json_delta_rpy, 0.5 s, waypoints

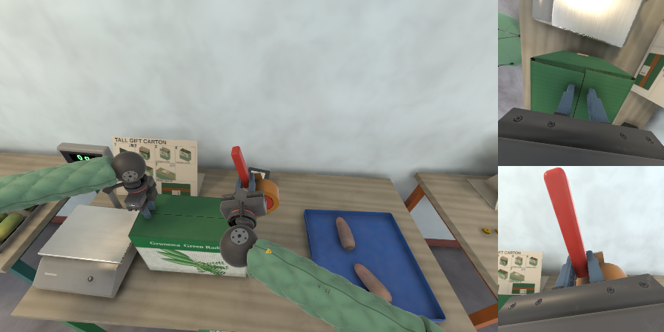R 837 -263 451, 100 -1 0, -1 -97 26, 22. L 830 67 271, 1 0 -100, 100 0 1, 25. Base. Camera 384 -285 915, 74 3 -68, 5 -100 2

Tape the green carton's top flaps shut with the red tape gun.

{"right": {"position": {"x": 0.6, "y": 86.6, "z": -8.0}, "rotation": {"roll": -11.8, "pitch": 0.0, "yaw": 0.4}, "grip": 0.00}, "left": {"position": {"x": -0.4, "y": 0.9, "z": -5.5}, "rotation": {"roll": 0.2, "pitch": 0.1, "yaw": 0.0}, "grip": 0.22}}
